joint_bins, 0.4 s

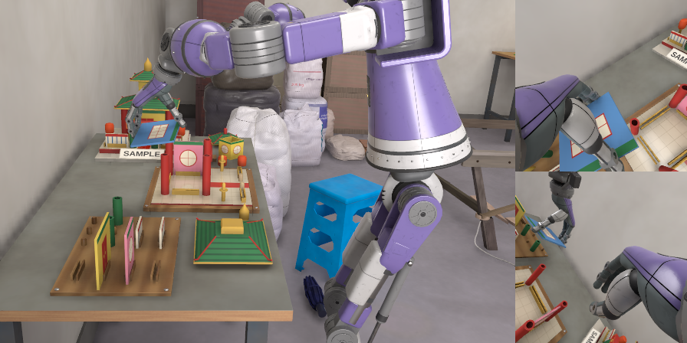R joints 57 66 -44 124 57 -49 13, 481 -183 1098, 35 7 -93, 72 61 32, 22, tips 15 28 124, 24 64 126, 6 66 125, -10 40 67. L joints 90 35 -87 88 64 -62 64, 549 76 996, -20 -22 -95, -98 -1 21, 96, tips 15 13 123, 21 -106 124, 4 -103 126, -13 -103 121. Torso joints 515. Base. Camera 205 1343 1346, 7 -94 -33, -99 -9 5

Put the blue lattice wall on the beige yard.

106 98 128 152 46 119 168 38 128 131 128 128 127 128 128 127 128 129 128 128 129 101 145 79 173 112 121 231 128 128 128 128 128 128 128 128 128 128 128 128 128 128 128 128
